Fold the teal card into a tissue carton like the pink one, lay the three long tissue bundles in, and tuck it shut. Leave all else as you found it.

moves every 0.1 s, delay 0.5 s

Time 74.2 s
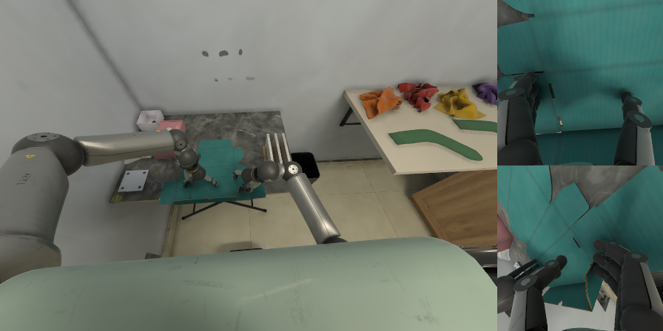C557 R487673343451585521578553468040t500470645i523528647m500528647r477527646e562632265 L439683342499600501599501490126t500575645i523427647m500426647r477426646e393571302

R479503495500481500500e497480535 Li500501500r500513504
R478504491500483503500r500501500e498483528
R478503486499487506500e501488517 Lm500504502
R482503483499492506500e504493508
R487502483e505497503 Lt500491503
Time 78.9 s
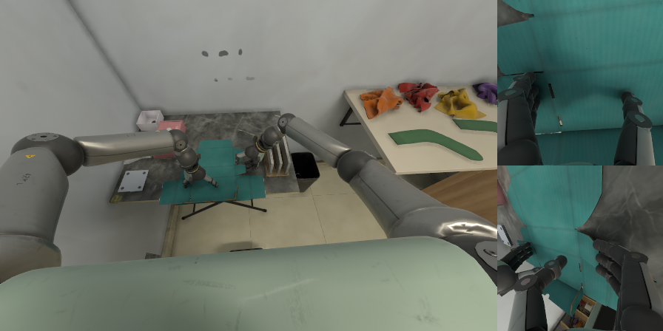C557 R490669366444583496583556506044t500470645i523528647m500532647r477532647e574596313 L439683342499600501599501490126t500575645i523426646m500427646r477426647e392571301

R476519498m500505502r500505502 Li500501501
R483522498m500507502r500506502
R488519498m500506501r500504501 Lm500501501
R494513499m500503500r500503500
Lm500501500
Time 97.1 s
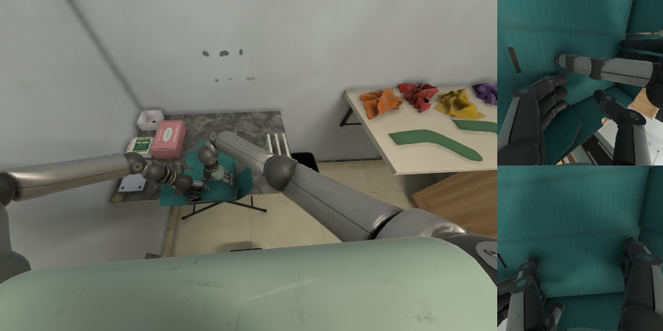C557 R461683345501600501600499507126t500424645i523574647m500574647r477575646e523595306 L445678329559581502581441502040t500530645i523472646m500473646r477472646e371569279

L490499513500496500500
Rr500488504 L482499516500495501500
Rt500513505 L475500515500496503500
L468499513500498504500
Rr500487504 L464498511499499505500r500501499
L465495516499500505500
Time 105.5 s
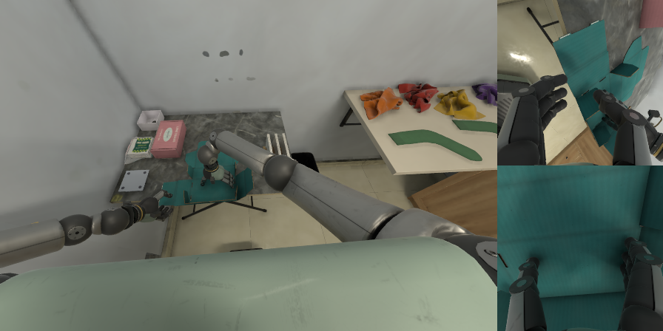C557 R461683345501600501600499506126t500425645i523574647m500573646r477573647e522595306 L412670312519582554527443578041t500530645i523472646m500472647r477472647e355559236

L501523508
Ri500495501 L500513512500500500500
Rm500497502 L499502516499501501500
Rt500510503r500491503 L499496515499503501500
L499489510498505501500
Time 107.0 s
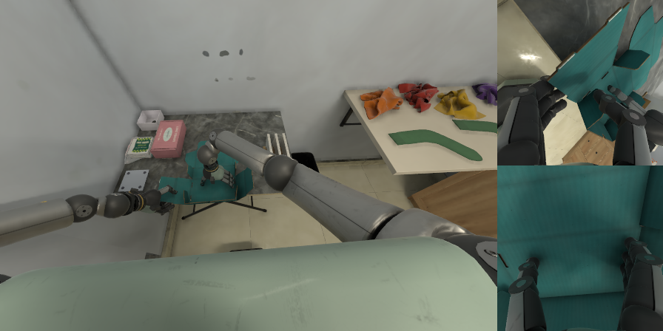C557 R461682345501600501600499506126t500425645i523574647m500574647r477573647e522595306 L414670318535585540556447564043t500530645i523472647m500469647r477472647e356560242

Rt500508503i500496501 L516483502500520501500
L516485504500518501500i500503499
L516486506500517500500
L521487510501518500500i500504499e507499531
Rr500492502 L527487515501519500500i500505499e510498538
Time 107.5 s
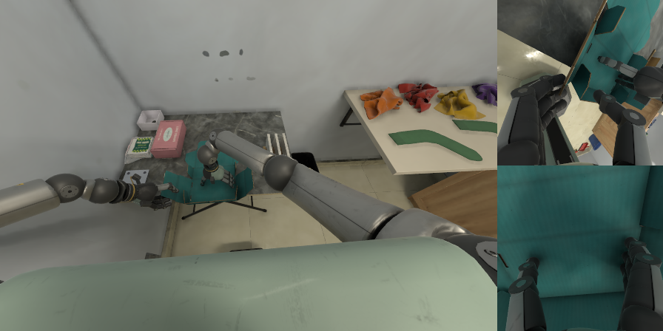C557 R461682345501600501600499506126t500425645i523574647m500574647r477574647e523595307 L420658317548585523576447538040t500530645i523470647m500472646r477472647e355556243

L531492519501513500500e512500539
Rr500493502 L533498521501507501500i500505499
Rm500498500 L531505519
Rt500507503r500495502 L528510517i500504500m500505499
Rr500496502 L523514513
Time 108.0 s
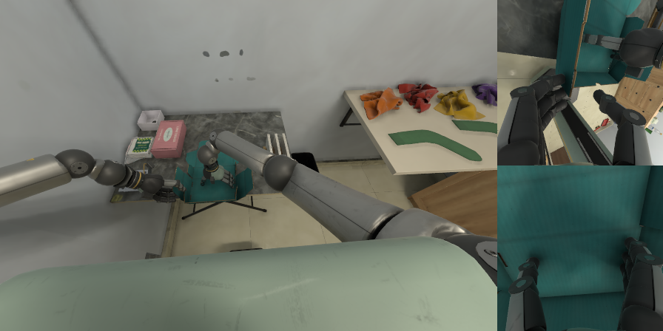C557 R461683345501600501600499505126t500425645i523574646m500574647r477573647e522595307 L430653319553585507583447514041t500530645i523470647m500472647r477472647e358556257

Rt500506503m500499501r500497502 L517515510m500507499
L508502509i500499500
Rt500505502r500498501 L497486508503500500500i500497500m500509498
Rt500504502i500498501r500498501 L487476507503500502500
Rm500499500r500498501 L480473505502500503500i500497501m500510498
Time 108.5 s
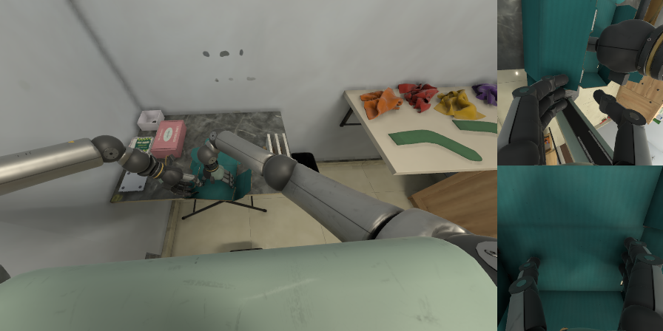C557 R461682345501600501600499505126t500426646i523573647m500573646r477571647e522594307 L444658325552585503585448509044t500530645i523475646m500469647r477472647e364560271

Rt500503501r500499501 L477473505502500506500i500498501
L477476506501500509500i500499500m500510498
Rt500502500r500500501 L482485514500500511500
Ri500498501 L488497522500501512500i500501500m500501500
Rt500501501m500500501r500501500 L491505533499501513500m500495501
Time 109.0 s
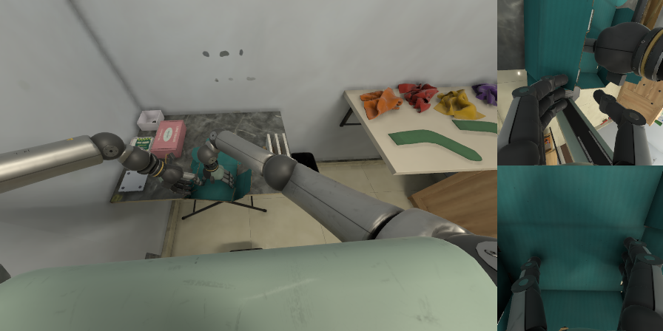C557 R461682345501600500600499505126t500426646i523573647m500573647r477572647e522594307 L439651325550587503586450510043t500530645i523472646m500470647r477472647e363557268

Rt500501501i500499501 L491510540499500514500m500494501e527494545
Rr500501499 L493513543498501515500m500495501
L493516541496502515500
Rt500500499r500501499 L496522536492505513500
Rr500502499 L498528530488508510500
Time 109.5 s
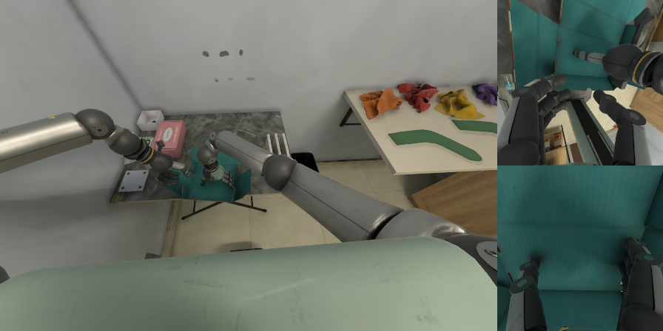C557 R461682345501600500600499505126t500426646i523573647m500574647r477572648e522594306 L429645334532595502594468509036t500530645i523472647m500477646r477472647e366552276

Rt500499499i500499500m500500499 L500526523488508508500e564510542
Rr500502499 L501520517491507506500e559507534
Rt500499500 L500510510495504504500
hold
Rm500499500r500503499
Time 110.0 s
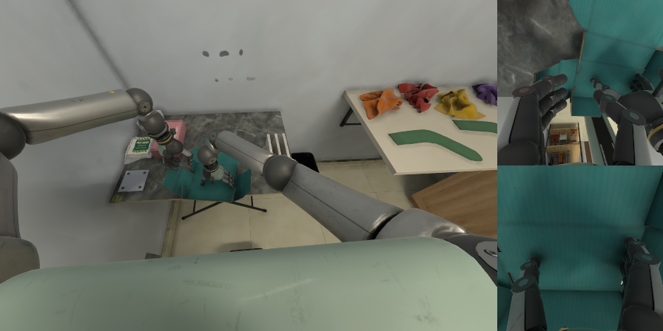C557 R461682345501600501600499505126t500426645i523574647m500574647r477573647e522595306 L425656354509599488600491503040t500530645i523472647m500472647r477472647e391553303

Rt500499500
hold
hold
Rm500500501r500503499
Rr500504499
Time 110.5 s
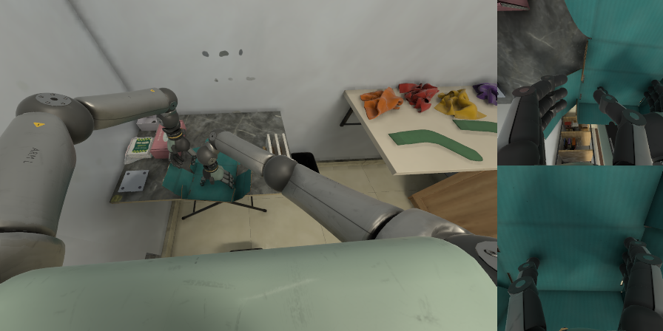C557 R461683344501600501600499505126t500425645i523574647m500574646r477573647e522595306 L424662359503598479600497498040t500530645i523472647m500472647r477472647e406555311

Rt500498499
Rm500499501
hold
Rt500497499r500504499
Rr500505499 L502501502500503500500t500497500i500504500m500503500r500503500
L504503508500507500500t500495500i500506500m500505500r500505500
Ri500499500 L505507514500510500500t500495500r500505500
L506510517500511500500t500495500i500506500m500505500r500505500
Rt500497499i500499500 L506514515500510500500t500495500i500506500m500505500r500505500
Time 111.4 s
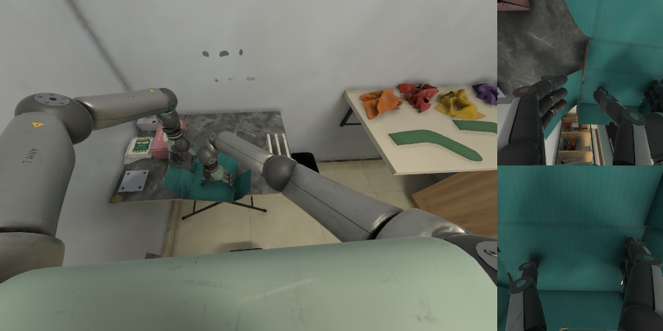C557 R461683344501600501600499505126t500425645i523574647m500574647r477573647e522595306 L424662359502598479600497498040t500530645i523472647m500472647r477472647e406555311

Rr500506497 L504519509501506500500t500495500i500506500m500505500r500505500
Rt500497499 L502523503t500495500i500506500m500505500r500505500
Ri500500501 L500523500t500495500i500506500m500505500r500505500
Rm500499499 L500516499500500501500t500495500i500506500m500505500r500505500
L501507499t500495500i500506500m500505500r500505500
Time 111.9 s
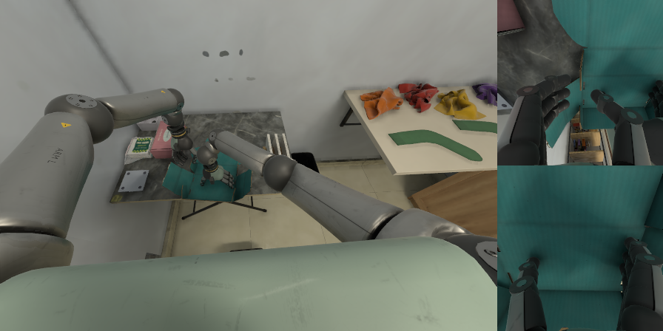C557 R461683344501600500600499505126t500425645i523574646m500574647r477573648e521594306 L426666366500598478598496481028t500524645i523480647m500478647r477478647e420560315

L501501499t500495500i500506500m500505500r500505500
Rm500499500r500501500 Lt500495500i500506500m500505500r500505500
Rm500499501r500499500 Lt500495500i500506500m500505500r500505500
Ri500500499 Lt500495500i500505499m500505500r500505500
Rr500498500 Lt500500499i500501499m500505500r500505500
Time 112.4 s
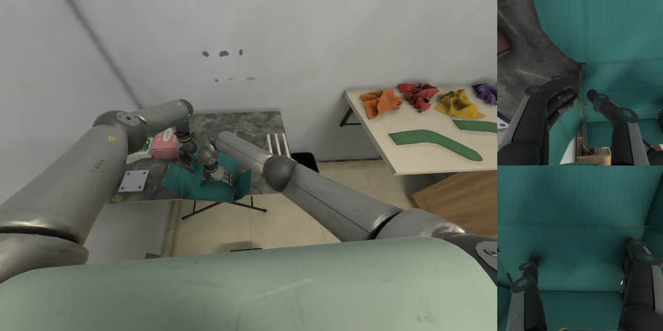C557 R461683344501600501600499505126t500424645i523574647m500574646r477577645e522595306 L426676367499598479598497479016t500518645i523487647m500485647r477484647e429569315

Rr500497501 Lt500501500m500505500r500505500
L500501496501500500500t500491496i500507497m500503498r500504498
Rm500498501r500496502 L500501494504499500500t500481491i500513495m500507496r500507496
L500497495507499500500t500474486i500517493m500511494r500510494
Rr500496502 L501495494510498499500m500512494e452490490
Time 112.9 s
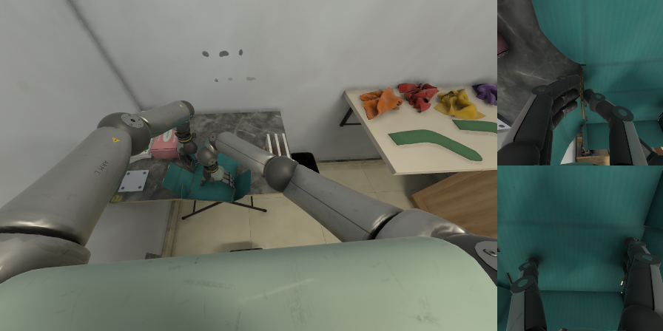C557 R461683344501600502600499505126t500424645i523574646m500574646r477577645e523596306 L426676367499598479598497479003t500513645i523492648m500492647r477492647e428569316

Rt500499499i500501500r500495502 L502494493512498499500t500478488i500518492
Ri500500501 L501493493514498499500
Rm500498502r500494503 L502494492515497498500r500509496
Rt500499500i500500501 L502494491516497498500
Rr500493503 L502494490517497498500
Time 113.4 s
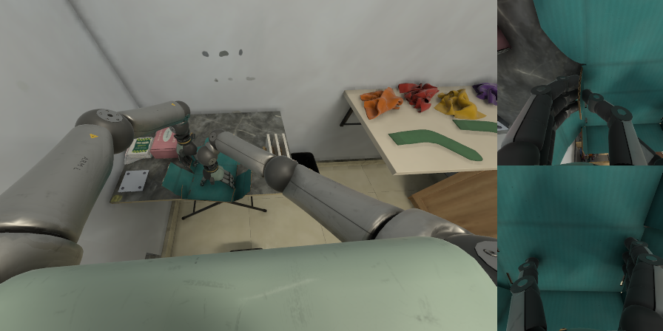C557 R461683344501600501600499505126t500424645i523574646m500574646r477577645e522595306 L426676366498599486598499480000t500510644i523492647m500494646r477497645e412564312

L503494490517497497500
L503495490518497497500
Rt500499500r500493503 L503496490519497497500
R504512495500501501500t500501500m500499500 L502496489519497497500
R504511495503501501500 L502497488519497497500
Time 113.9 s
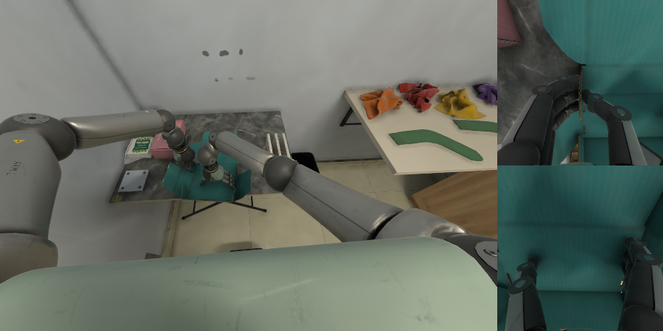C557 R461682344501600501600499506126t500424644i523574647m500574647r477576646e523595306 L427674362500599514599502486000t500509644i523493647m500494646r477496645e390561301

R504511494506500501500i500501499r500493502 L502498488520498497500
R504511494507501500500r500492502 L502499488521500497500
R504511495507501500500 L501500489517500498500i500515492r500511495
R504511495508501500500r500491503 L500501490509500499500
R504510495509501500500t500502501 L501501490
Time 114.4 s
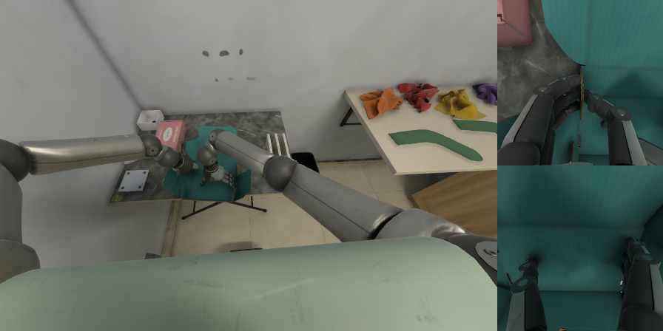C557 R461682344501600503600499506126t500424645i523574647m500574647r477576646e524597306 L427673357502588548600501493000t500510644i523494647m500495646r477496645e375564286

R504510495510502499500 L501503490
R504510495512502499500t500503502m500501500r500490504 L501504489499501500500
R504511495513502499500 L501506487498501500500
R504511496513502499500t500504502 L502508487497501500500
R504511496512502500500r500490504 L502510486496502500500i500514494r500512493
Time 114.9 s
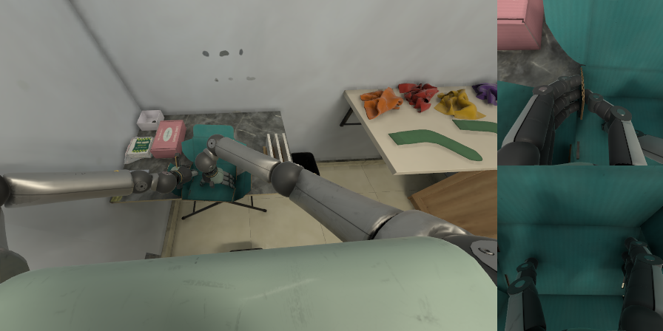C557 R461682343502598518600497507126t500423644i523574646m500573647r477576645e529602304 L427673353503575566600501495000t500510644i523494647m500495646r477495645e370569278

R504511497510502499500t500505502r500489504 L502511486496502501500
R505512497509502499500 L501512487495502501500
R504512497509502499500t500506502 L502513488
R504512498507502499500r500488505 L501513489495502501500
R505512498505502500500t500507503r500487505 L501512491
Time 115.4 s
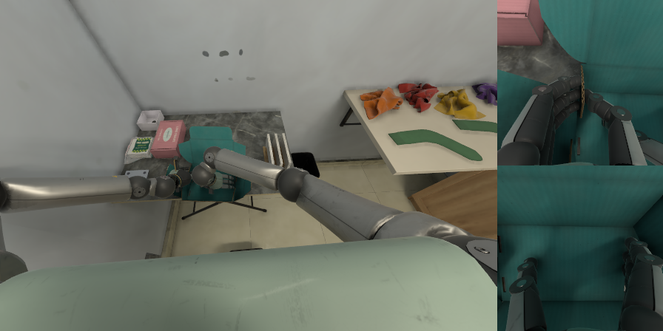C557 R461682343503592539600494506126t500423644i523574646m500574647r477576646e534606303 L427674350503575566600500495000t500510644i523495646m500495646r477495646e369569277

hold
Rt500507503r500486505 L502510494
Rr500486505
Rt500508503
Rr500485505 Li500513495m500511495r500513493
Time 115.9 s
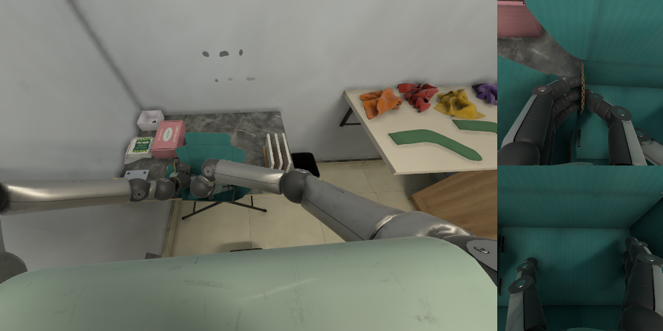C557 R461681343504586551600493505126t500423644i523574646m500574647r477576646e536606304 L426676348503577564600500495000t500510644i523495646m500495645r477495645e369570277

R505512502t500509504 L502509496498501501500
R506510507500501500500r500484505 L504509499502500500500
R508509515500499500500 L505510504507499500500e510512509
R511507525501498500500t500510504 L506512510513497501500e522509527
R512507530501496500500r500484505 L506511518513495501500t500477487i500515494m500510495r500508496e530506537
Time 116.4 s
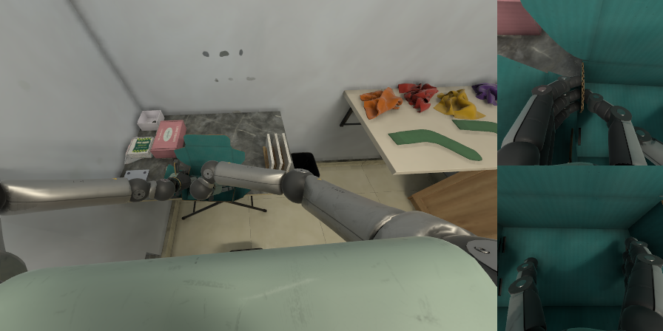C557 R461681343504586551600493505126t500422644i523574646m500574647r477576646e536607304 L426676348503577564600500496000t500510644i523495646m500495645r477495645e369570277

R512507532501495500500 L506509523507495501500e525506528
R511508529500496500500t500509503 L506507522502496501500
R509508521500497501500 L504506516
R508503512501498501500r500487504 L503506510499499501500
R508493502t500509503
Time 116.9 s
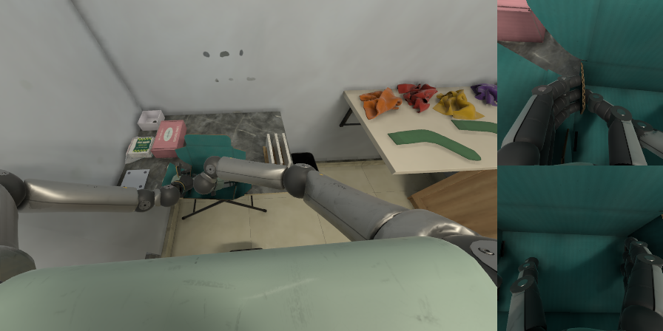C557 R463681351502586551599492509126t500424645i523574646m500574647r477573647e538602309 L429677352499564577600500502000t500510644i523494646m500495645r477496644e376573286

R507481494500499501500r500490503
R506467488498501502500t500498500r500501500
R505467488498502502500t500494498m500501499r500510497 Lr500511495
R504481493499501501500t500493497r500512496e502505497
R502495498
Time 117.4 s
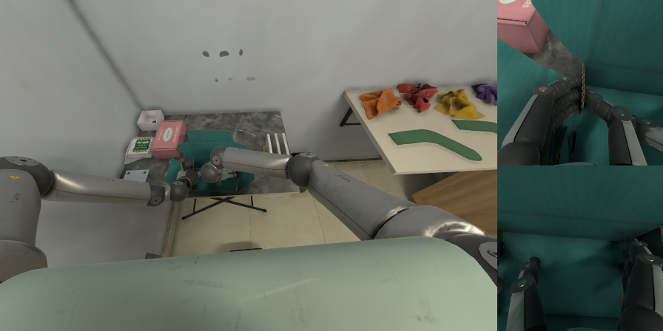C557 R466678358500586551599492514125t500431647i523574646m500574647r477563650e541598311 L430677358494563578600500507000t500510644i523495646m500495645r477495645e380574288

Rr500505498
hold
Rt500499500r500503499
Rr500503499
R502500499r500504499
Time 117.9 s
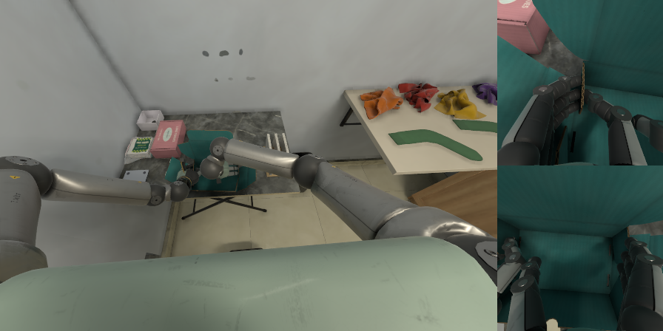C557 R467668354499587549599494513126t500426645i523574646m500574647r477571648e544600311 L430677358494562578600500507000t500510644i523495646m500495645r477495645e380574288

hold
Rr500504498
hold
hold
R503491496498501501500t500503500i500496500m500497500r500499499
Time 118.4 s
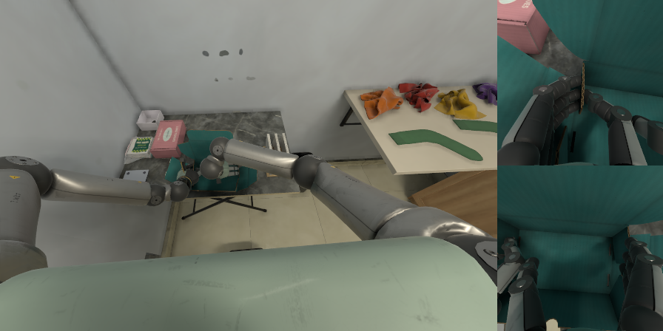C557 R467668354499587549599494513126t500424645i523574646m500574646r477572647e544600311 L430677358494562578600500507000t500510644i523495646m500495645r477495645e380574288

R504481493497502502500t500507500i500493500m500493500r500494500
R501476492497502503500t500510500i500490500m500490500r500490500e496476516
R501477492497502502500t500511500i500490500m500489500r500489500e497445534
R508478492496505503500t500509500i500489500m500489500r500489500e500437534
R514478489494510505500t500508500i500489500m500489500r500489500e507447525
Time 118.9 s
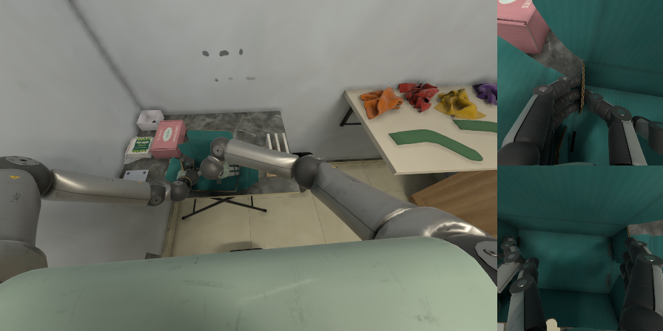C557 R468666353498588548599496512126t500426645i523572647m500573647r477573646e544600310 L430677358494562578600500507000t500510644i523495646m500495645r477495645e380574288

R518481488493514507500t500506499i500489500m500489500r500489500e512461517
R519488489494516508500t500506499i500495500m500496500r500495500e515473511
R521492489494520510500t500506499i500495500m500495500r500495500e521477509
R523492488493524513500t500508500r500497500e526475508
R526491487493526514500t500500501i500497500r500496500e530473507
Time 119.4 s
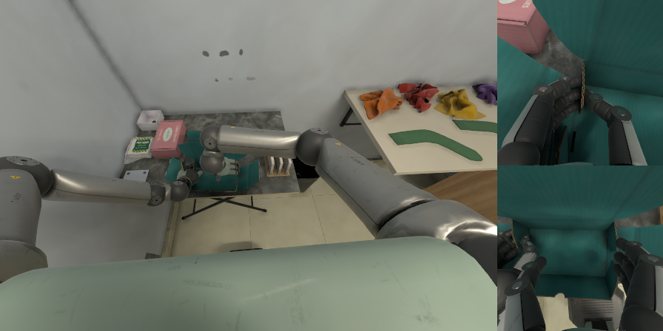C557 R471655349496590543600503503102t500438646i523557647m500558647r477558647e545579322 L430677358494562578600500507000t500510644i523495646m500495645r477495645e380574288

R527491486493527514500t500510501i500491500m500491500r500491500e533475505
R527491486492527514500t500500499i500499500m500499500r500499500e538487501
R526491486492526514500t500503499e541498497
R523493488494523512500
R518496492496518510500
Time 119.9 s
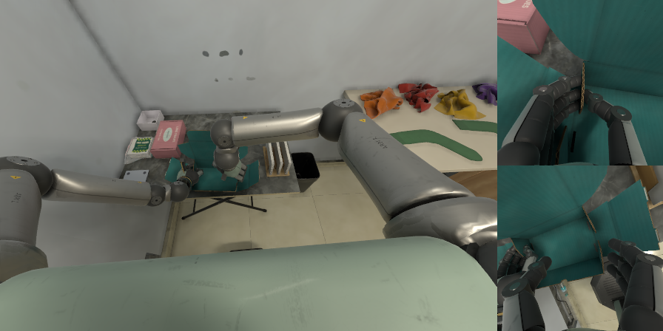C557 R482650342491593535591522464086t500446645i523550647m500550647r477550647e557565327 L430678358494562578600500507000t500510644i523495646m500495645r477495645e380574288

R516499495498515509500
R515502497500514508500
R517506500504515509500
R520511503507517511500
R523514504509519513500
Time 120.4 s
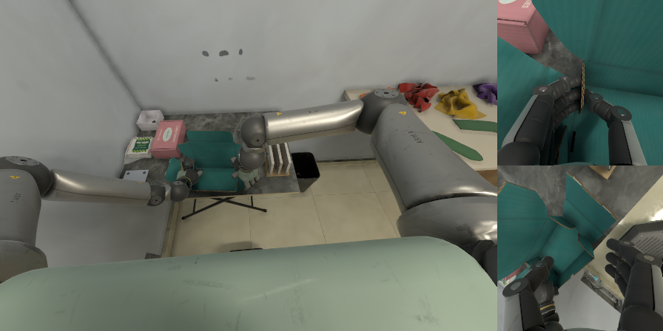C557 R495646335482594530556535425082t500449645i523548647m500549647r477548647e576562326 L430677358494562578600500507000t500510644i523495646m500495645r477495645e380574288

R525517505510521514500
R524517505510520513500
R520514505509517511500
R514517505507512508500e521504484
R508526505505508506500e506499496
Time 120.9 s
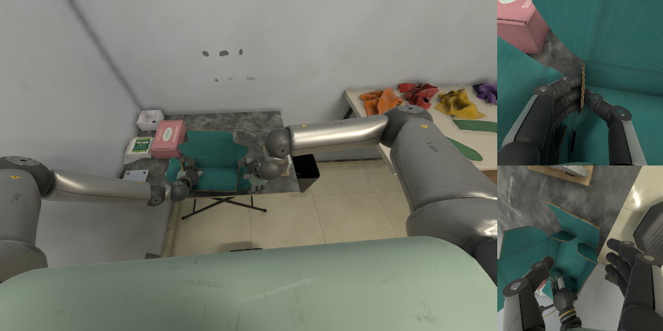C557 R504650337476587544526549417082t500449645i523548647m500549647r477549647e592570319 L430677358494562578600500507000t500510644i523495646m500495645r477495645e380574288

R504531506503505503500
R500530505
R497521502
R498509501
hold
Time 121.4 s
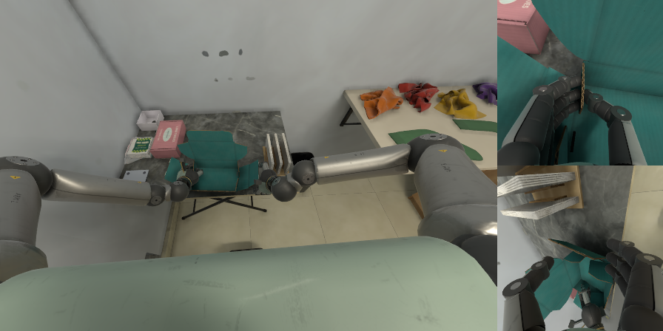C557 R513661340476575562493562422082t500449645i523548647m500549647r477549647e606577309 L430677358494562578600500507000t500510644i523495646m500495645r477495645e379574288

hold
hold
hold
hold
R499500500
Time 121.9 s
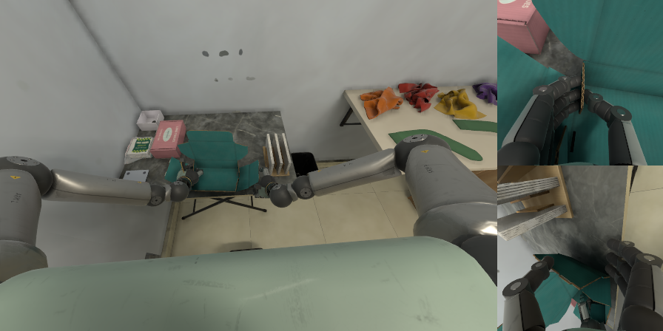C557 R513670341477574563491563423082t500449645i523548647m500549647r477549647e602579311 L430677358494562578600500507000t500510644i523495646m500495645r477495645e379574288

hold
R499500499
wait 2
R498503488500504501500
R494505477500508501500 Lt500478488i500514493m500510496r500512495
R490505475500508500500 L500506499501501500500
R485501481501505500500 L500507498504501500500
R476493490 L501507497505500501500
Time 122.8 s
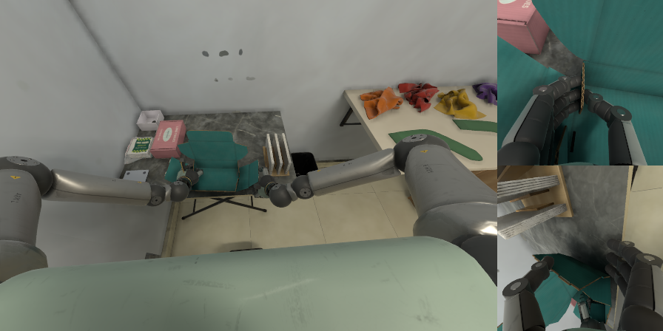C557 R512670341477574563491563423082t500449645i523548647m500549647r477549647e602579311 L430677358494562578600500507000t500510644i523495646m500495645r477495645e379574288

R469484497500501500500 L501506497505500501500
R467482500 L501505497504501501500
R465485500 L501505498503501500500e509505506
R463490501
R462494501
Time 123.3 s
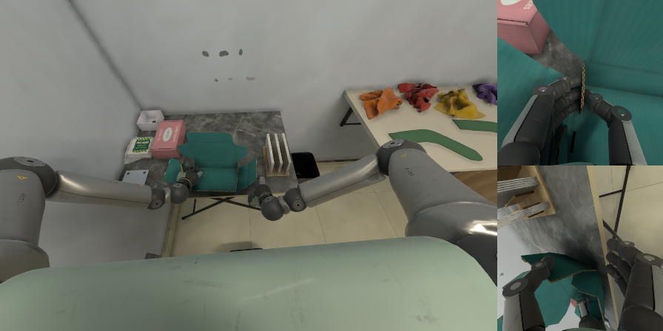C557 R505670332482573566483563424082t500449645i523548647m500549647r477549647e594587312 L430678358494558581600499508000t500510644i523495646m500495645r477495645e381576289

R465498501
R470501500
R484501500
hold
Rt500501500
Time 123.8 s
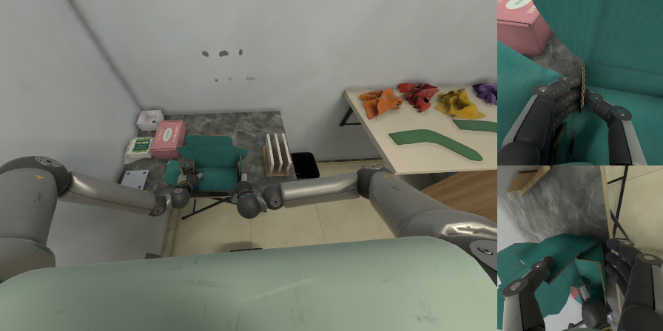C557 R484664332483574565482563424082t500449645i523548647m500549647r477549647e584605303 L430678357494554584600499508000t500510644i523495646m500495645r477495645e384578291

hold
hold
R498500501t500502500i500498500m500499500r500498500 L501504499497501501500
R496501502501500501500t500505500i500495500m500495500r500495500 L501504499494501501500
R495502502502500501500t500500501i500491500m500492500r500491500 L501505500492501501500
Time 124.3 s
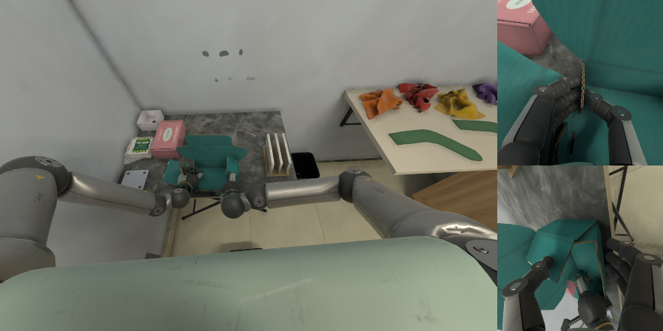C557 R478664332483574565482563424082t500449645i523548647m500549647r477549647e576607303 L430678357494554584600499508000t500510644i523495646m500495645r477495645e384578291

R496502503502500501500t500499500i500489500m500489500r500489500 L501505500492500501500t500479488r500513493
R496502503i500488500m500488500r500501500 L501506500492501501500
R497502503501500500500i500488500m500488500r500503500 L502506500492501500500
R497503503502501500500t500506500i500499500m500499500r500498500 L501506499494501500500
R497503504503501500500t500508500m500504500r500495500
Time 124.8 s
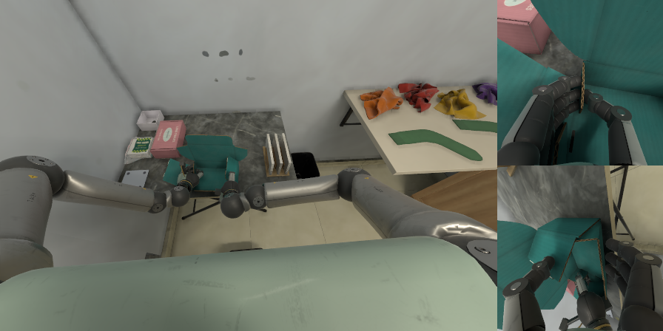C557 R477665333483573567481564425076t500452645i523544647m500545647r477545647e574606306 L430679357494559580600499508000t500510644i523495646m500495645r477495645e382576290

R496503503t500510500i500501500m500503500r500491500 Li500513495r500514492
R497504503502500500500m500498500
R498504502503501500500i500497500r500494500
R498503503503501500500t500506500i500497500m500495500
R498504503503501500500t500506500i500496500r500496500
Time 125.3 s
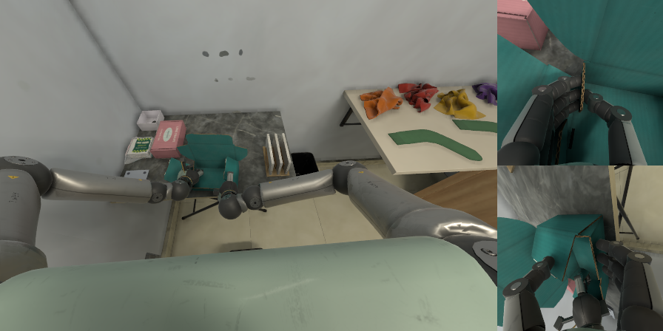C557 R475666335483570569480567428066t500453645i523535647m500536647r477541647e570603309 L430678358493565576600499509000t500510644i523495645m500495645r477494645e379574289

R498504503503501500500t500506500m500496500r500496500
Rt500506500i500496500
R500501501501500500500m500496499r500496499
Rt500506499i500496499m500496499
hold
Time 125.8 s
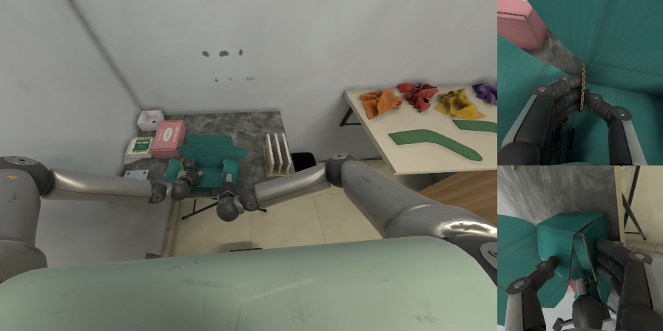C557 R474668336484565574479571433056t500459645i523532647m500533647r477533647e565599313 L430678358493565576600499509000t500509644i523495645m500495645r477494645e379574289

Rr500497500 Lt500479489i500512496r500515492
Ri500496500
Rt500505500m500497500
Rr500497500
Rt500505500
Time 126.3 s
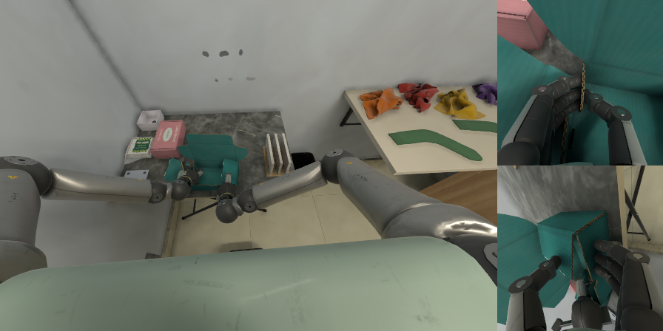C557 R473668337484565575479572434050t500462645i523530646m500530646r477530646e563598314 L430678358493565576600499509000t500509644i523495645m500495645r477494645e379574288

Ri500496500m500497500r500497500e497497502
Rt500505499i500495499r500497500e494495504
Rm500497500r500497500e492495504
R500500500t500505499e491496503
Rm500497500r500497500e490496503
